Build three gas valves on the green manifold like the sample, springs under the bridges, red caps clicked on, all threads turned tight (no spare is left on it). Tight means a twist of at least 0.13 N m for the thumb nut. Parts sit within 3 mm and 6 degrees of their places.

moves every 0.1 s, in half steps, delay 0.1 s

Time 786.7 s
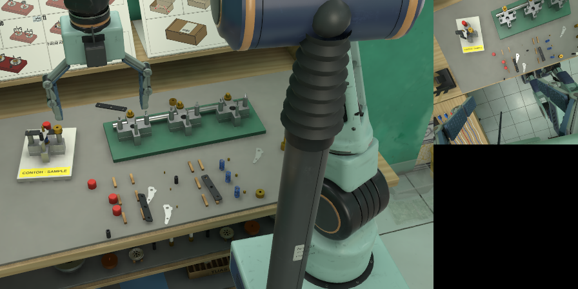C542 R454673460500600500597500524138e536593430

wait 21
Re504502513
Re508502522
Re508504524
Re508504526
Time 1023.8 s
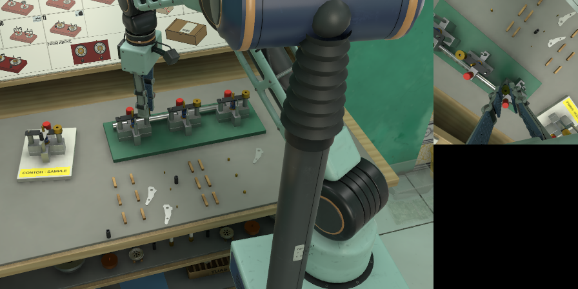C542 R465722526500600500450500413019e509617459

hold
hold
hold
R500498500502450500510
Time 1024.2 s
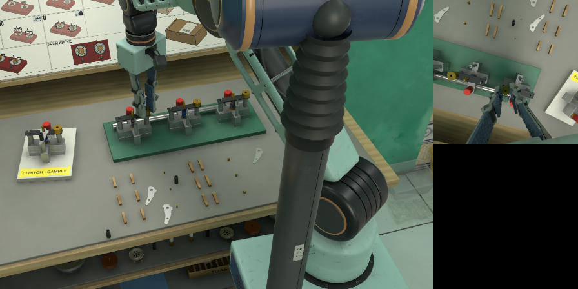C542 R465722526500600500434500425019e508617458

R500498500502402502505
R500500500500386500500
R500502500500386500500
R500500500500388500500
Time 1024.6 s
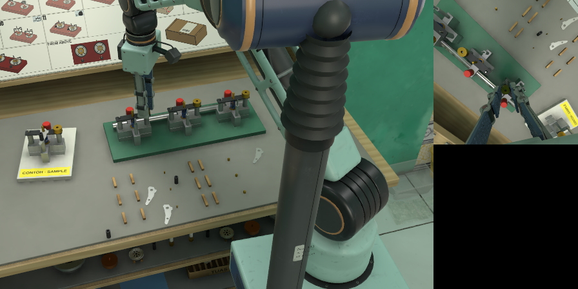C542 R465722526500600500497500400024e513616461

R502498500500386500500
R500500500498384500500e528502525
R500500500498386500500
R502500502500388502500
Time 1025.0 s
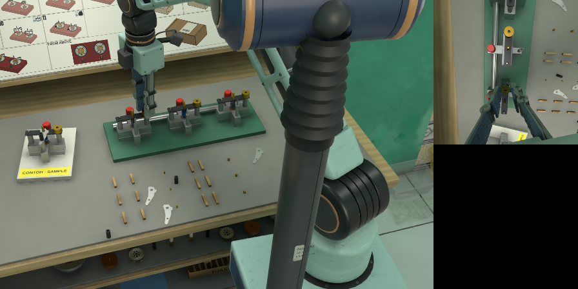C542 R465721526500600500575500434024e518616466

R500500500500388502500
R500502500500384500500
R500502500500386500500
R500500500500386500500
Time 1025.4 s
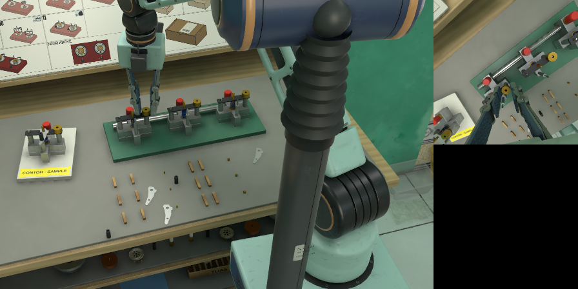C542 R465722526500600500600500503024e522617469

R500500500500388500500
R500500500500384500500
R500500500500386500500
R500500500498384500500
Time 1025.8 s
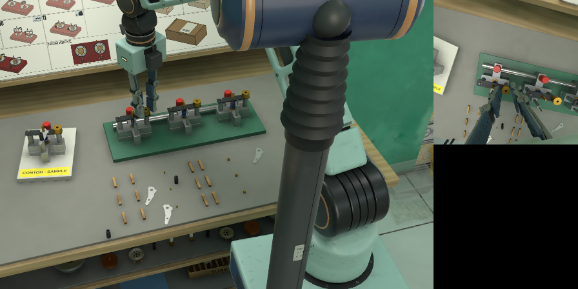C542 R465722526500600501562499579024e526618473

R500500500498386500500e526516527
R500500500500384502500
R500500498500386502500
R500500498500386500500
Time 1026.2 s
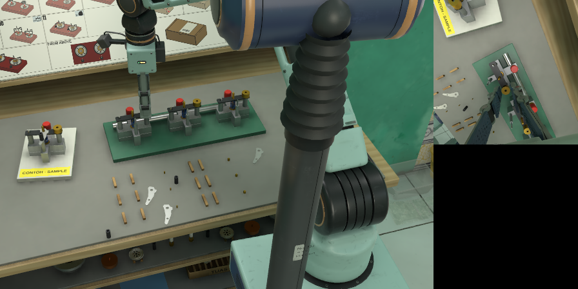C542 R465722526500600500479500598024e532621478

R500502500500386500500
R500500502500388500500
R500500500500394500500
R500500500500434502500
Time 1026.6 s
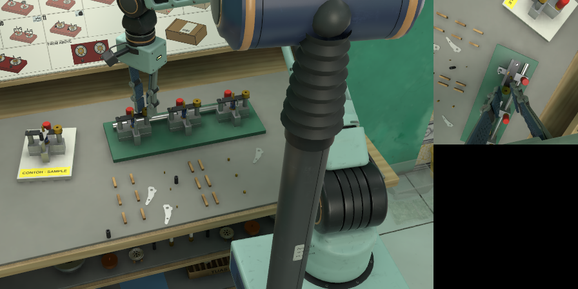C542 R465722526500600500407500537024e537625483

R500500500500480502500
R500500500500496500500
hold
hold
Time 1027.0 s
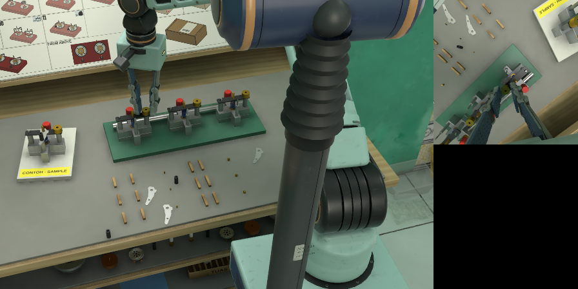C542 R465722526500600500402500519024e537625484

R500500500500550500490
R498500500500598500500e486486485
R498500498500614500500
R500500500500614500500
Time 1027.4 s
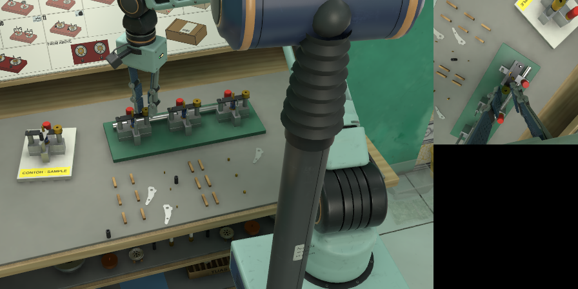C542 R465722526500600500415500552024e536624482

R500500500500616500500
R500498500500616498500
R500498500498616498500
R500498500498614500494
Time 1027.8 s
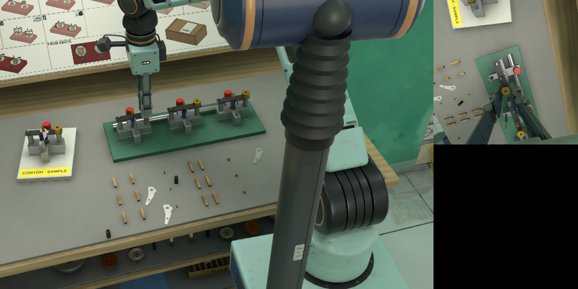C542 R465722526500600500486500599019e531620477

R500498498500614500500
R500498498500612498500e483492483
R500498498500614498500
R500498498500616498500
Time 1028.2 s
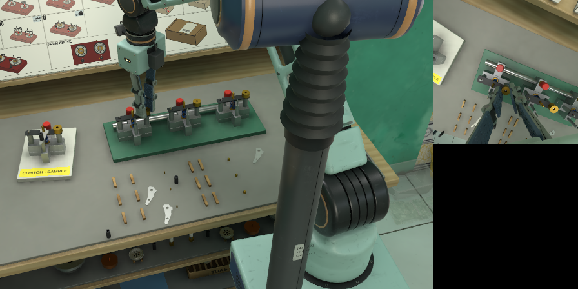C542 R465722526500600500574500568019e525618472

R500498498500616500500
R500498498500612500500
R500498498500614498500
R498498498500616498500
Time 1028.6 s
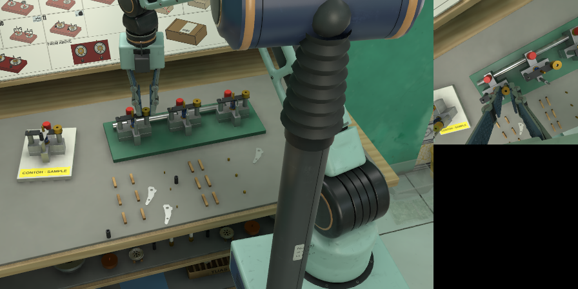C542 R465722526500600500599500487019e520616468

R498498498500614500500
R498498498500614500500
R498498498500614500500
R498498498500616500500
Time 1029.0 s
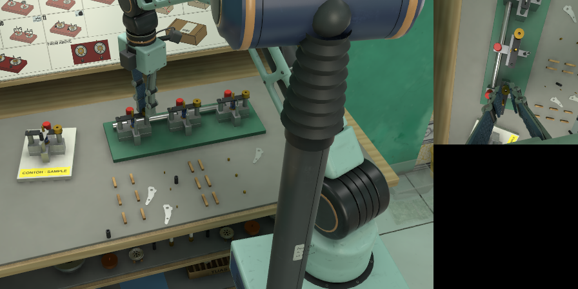C542 R465722526500600500553500415019e515616463

R498498498500614500500
R498498500500614500500e482504487
R498498500500614500500
R498498500500606500500
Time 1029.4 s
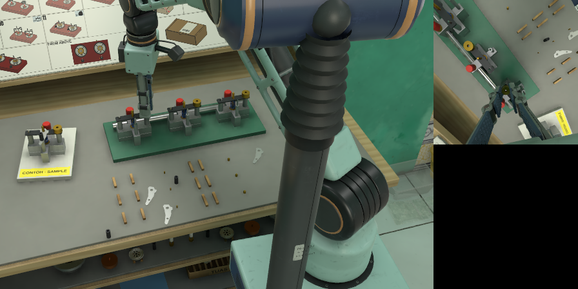C542 R465722526500600500469500405019e511616459

R498498500500564500500
R498498500500524500500
hold
hold
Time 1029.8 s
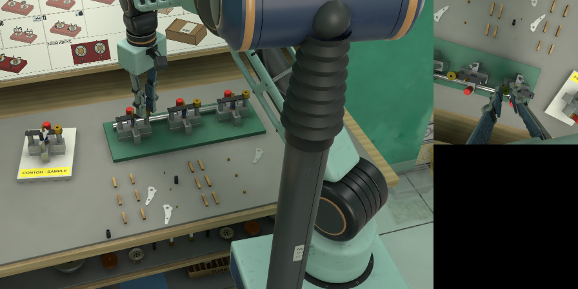C542 R465722526500600500434500425019e509617458

R498498500500448500510
R498498500500400500506
R498498500500382500500
R502500502500384500500
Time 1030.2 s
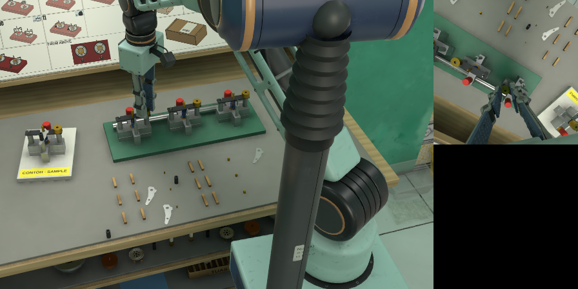C542 R465721526500600500476500403025e512616461

R502500502500384500500
R502500500500382500500
R500500498500382500500
R500500500500382500500
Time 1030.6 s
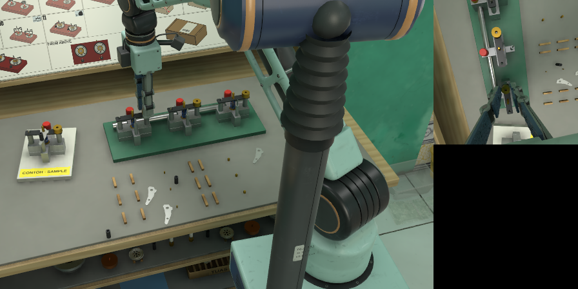C542 R465721526500600500551500414025e516616463

R500500500498382500500
R500502500498386500500e528504527
R500502500500384502500
R502500500500386502500
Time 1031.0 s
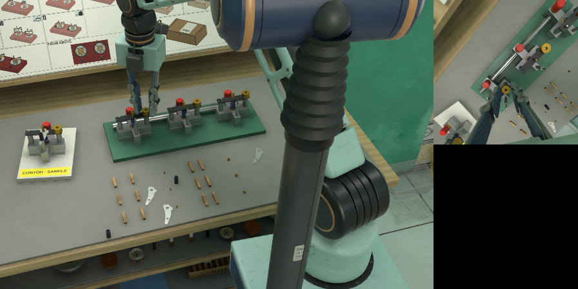C542 R465722526500600500600500496025e522617470

R500500500500382500500
R500500500500384500500
R500500500500384500500
R500500500500384500500
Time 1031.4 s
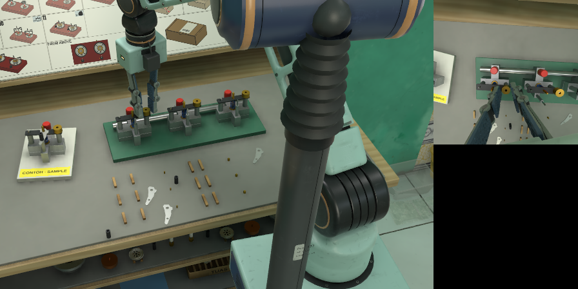C542 R465722526500600500574500567025e526618473

R500500500500384500500
R500500500500386500500
R500500500500386500500
R500502500500384500500
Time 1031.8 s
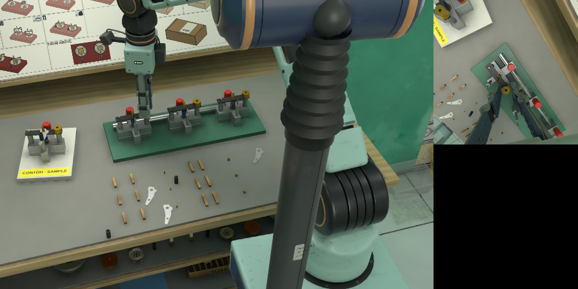C542 R465722526500600500483500599025e532621478

R500500500500386500500e526520525
R500500500498382500500
R500500502498384502500
R500500500500384502500
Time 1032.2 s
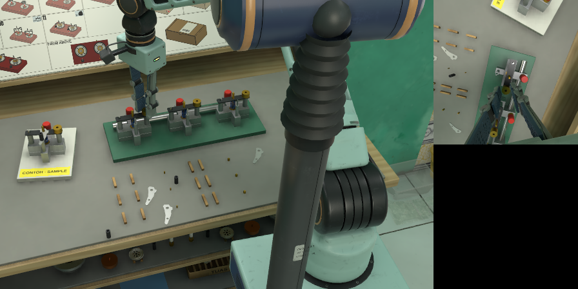C542 R465722526500600500413500549025e537625483

R500500500502386500500
R500502500500394500500
R500502500500432500500
hold
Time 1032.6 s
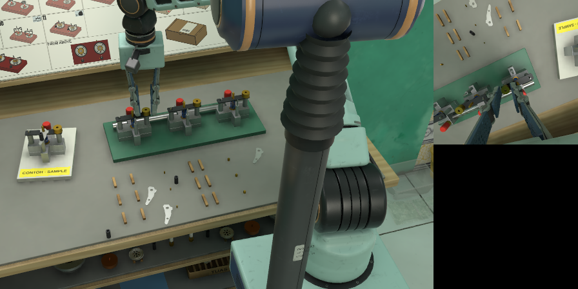C542 R465722526500600500404500471025e540629487

hold
hold
R500500500500550500475
R500500500500598500500
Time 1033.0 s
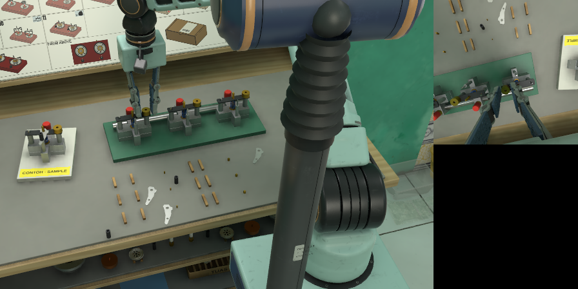C542 R465722526500600500404500472025e539628486

R500498498500616500500
R500498500500616500500e485484483
R500498500500618500500
R500498500500616500500
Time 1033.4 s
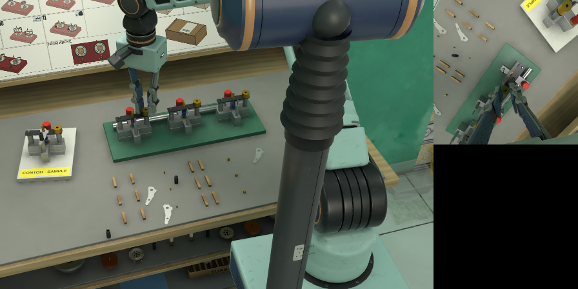C542 R465722526500600500417500556019e536623481

R500498500498614498500
R500498500498614498500
R500498500500618498500
R500498498500616498500
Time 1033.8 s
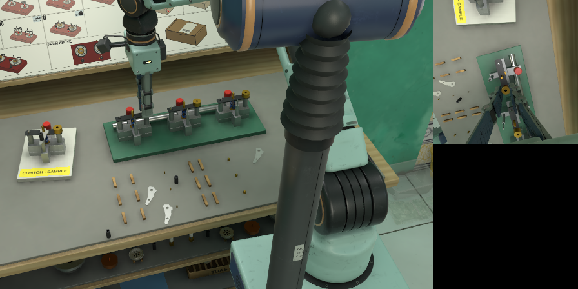C542 R465722526500600500491500600019e530620477

R500498498500614500500
R500498498500614500500
R500498500500614498500
R500498500500616498500e480494484
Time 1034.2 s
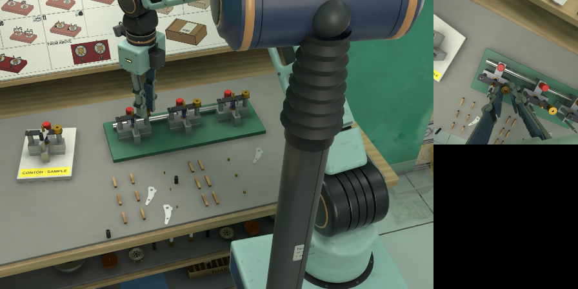C542 R465722526500600500571500571019e525618472

R500498498500618500500
R500498498500618500500
R500498498500616498500
R500498500500614498500
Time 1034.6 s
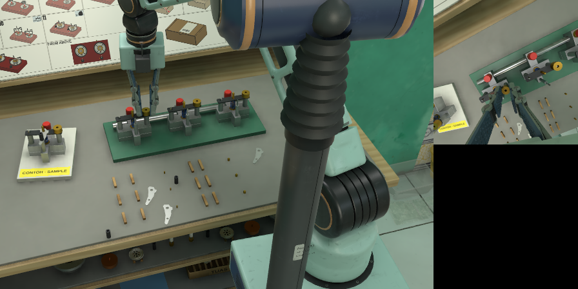C542 R465722526500600500600500500019e522617469

R500498500500618500500
R500498500500618500500
R500498500500616498500
R500498500500614498500
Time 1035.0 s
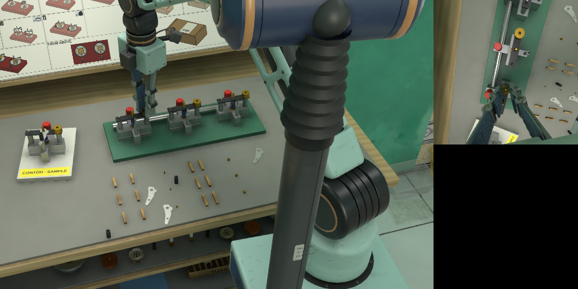C542 R465722526500600500554500416019e515616464

R500498500500614498500
R500498500500614500500
R500498500500616500500
R500498500500608498500
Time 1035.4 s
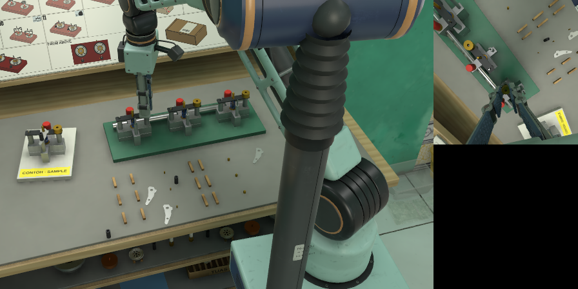C542 R465722526500600500469500405019e510616459

R500498500500566498500e491502494
R500498500500522500500
hold
hold
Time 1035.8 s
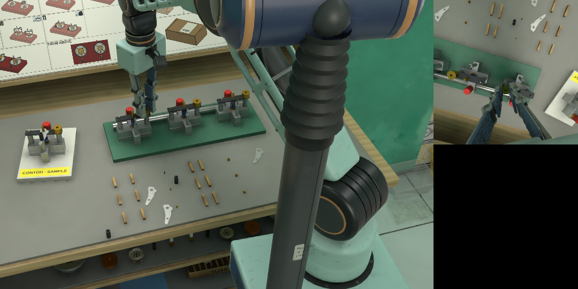C542 R465722526500600500434500424019e509617459

hold
hold
R500496500
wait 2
R500496500500520500500
R500496500500536500500
R500496500500528500500e488504490
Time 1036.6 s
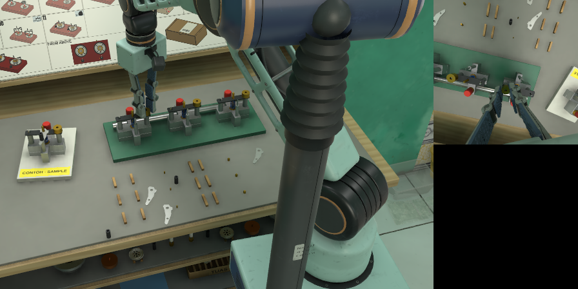C542 R465722526500600500425500434019e508617458

hold
hold
hold
R502498498500520500500e471508479
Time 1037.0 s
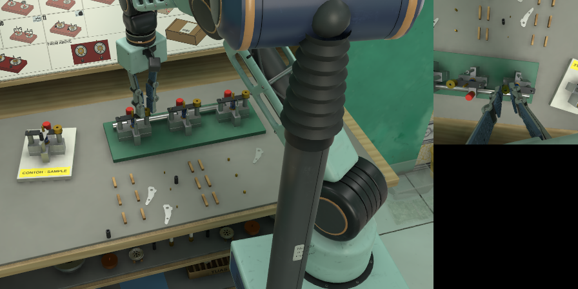C542 R465722526500600500423500437019e507617457

R502498498500536500500e438522457
R500496500500528498500
Re480510486
R500496500
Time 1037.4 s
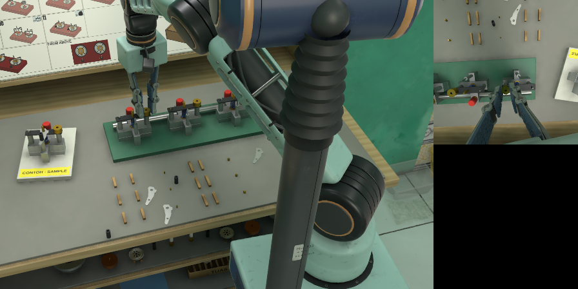C542 R465722526500600499413500451019e499621451

hold
R500496500500504500500
R502498500500520500500e460526473
R502498500500536500500e423556450
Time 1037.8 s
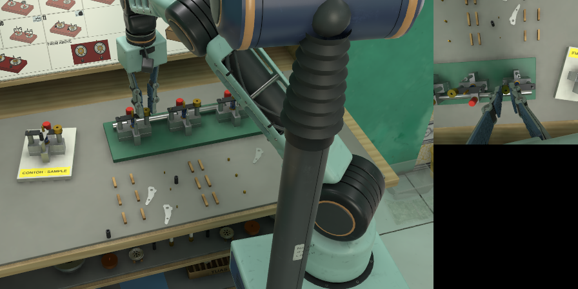C542 R465722526499600499410499456019e495623449

R500496500502528498500e442548462
hold
hold
hold
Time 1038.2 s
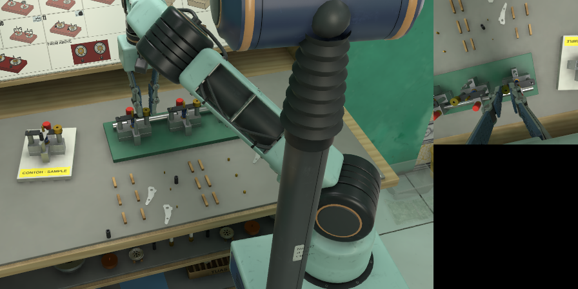C542 R465722526499600500406499467019e488629444

R500498500500458498510
R500498500500414500506
R500498500500398500500
R502500500500398500500
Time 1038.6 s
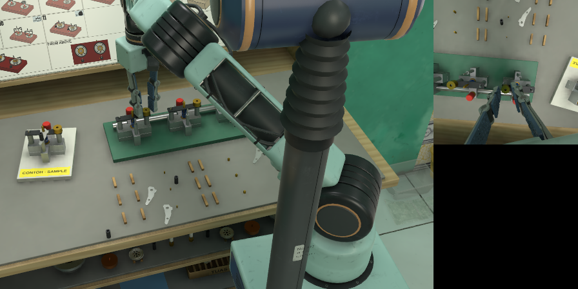C542 R465721526500600500434500425025e491626446

R500500500500396500500
R500500498500396500500e519484509
R500500498500396502500
R500502498500398502500
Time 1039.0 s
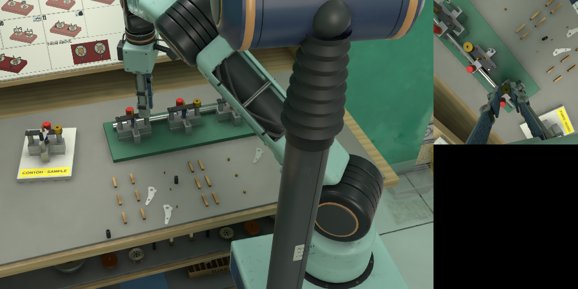C542 R465721526500600500507500400025e496622449

R502500500500398500500
R500500500500398500500
R498500500500396500500
R500500502500396500500e516492513
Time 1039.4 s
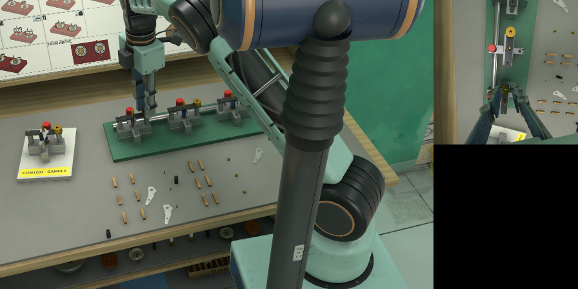C542 R465721526500600500568500427025e500620451

R500500500500398500500
R500500500498400500500
R500498500498398500500
R500500500500404502500
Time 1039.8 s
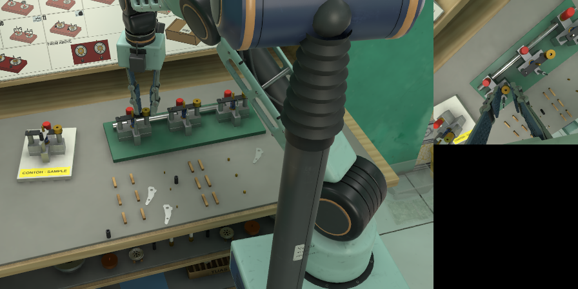C542 R465721526500600500600500497025e504618455

R500500500500440502500
R502500500500480500500
hold
hold
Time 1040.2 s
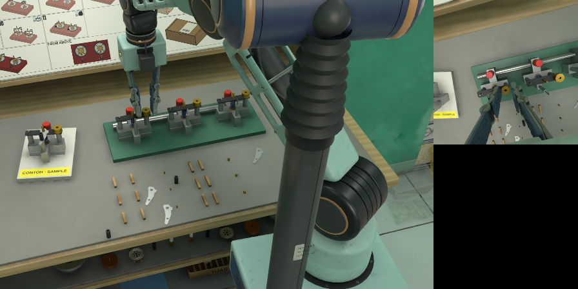C542 R465721526500600500595500533025e507617457

R500500500500548500475
R500500500500596500500
R498500500500614500500
R500500500500616498500e471512479
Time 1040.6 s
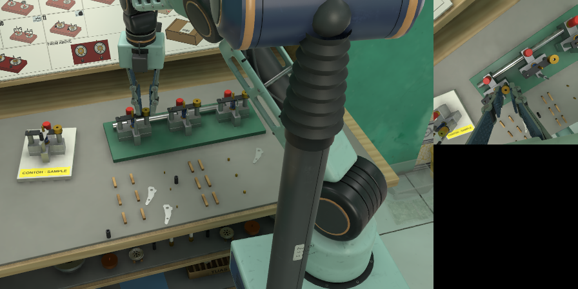C542 R465721526500600500597500476020e504618455

R500500500500616498500
R500500500500616500500
R502500502500616500500
R500500500500614500500
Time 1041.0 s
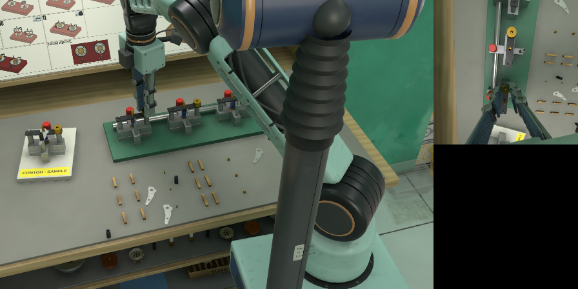C542 R465721526500600500544500410019e498621451

R498500500500616498500e469520479
R500500500500616498500
R500500500500614500500
R500500500500608500500
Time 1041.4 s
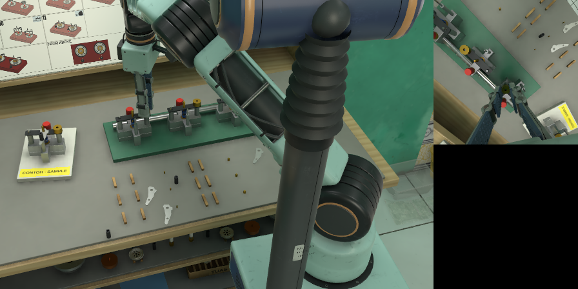C542 R465721526500600500460500408020e493624447

R500500500500570500500
hold
hold
hold
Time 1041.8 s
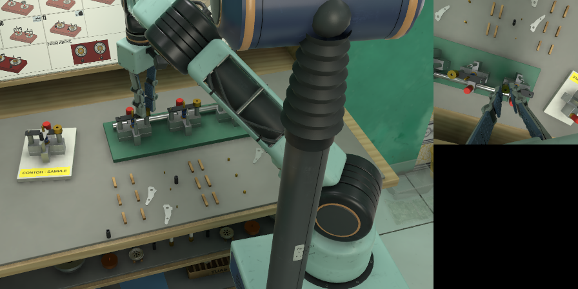C542 R465721526500600500435500424019e491626446

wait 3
R500502500
hold
hold
R500502500500502498510
R500502500500502498506
hold
hold
